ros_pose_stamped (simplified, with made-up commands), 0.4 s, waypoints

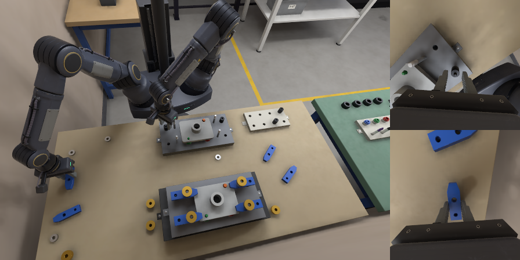R 397 -525 33, 0 0 -100, -9 -100 0, 28. L 303 -87 72, 0 0 -100, -81 -59 0, 34. Base. Camera 769 -155 833, -45 21 -87, 34 94 6
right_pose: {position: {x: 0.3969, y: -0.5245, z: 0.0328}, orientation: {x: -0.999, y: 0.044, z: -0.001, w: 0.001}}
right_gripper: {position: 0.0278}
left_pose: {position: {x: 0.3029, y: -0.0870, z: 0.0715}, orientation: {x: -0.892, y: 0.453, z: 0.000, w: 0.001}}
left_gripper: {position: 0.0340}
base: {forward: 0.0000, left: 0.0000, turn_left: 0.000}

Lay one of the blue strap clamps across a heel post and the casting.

right_pose: {position: {x: 0.3801, y: -0.4372, z: 0.0609}, orientation: {x: -0.995, y: -0.104, z: -0.001, w: 0.001}}
right_gripper: {position: 0.0014}
left_pose: {position: {x: 0.3295, y: -0.0421, z: 0.1213}, orientation: {x: -0.891, y: 0.455, z: 0.000, w: 0.001}}
left_gripper: {position: 0.0480}
base: {forward: 0.0001, left: -0.0001, turn_left: 0.001}
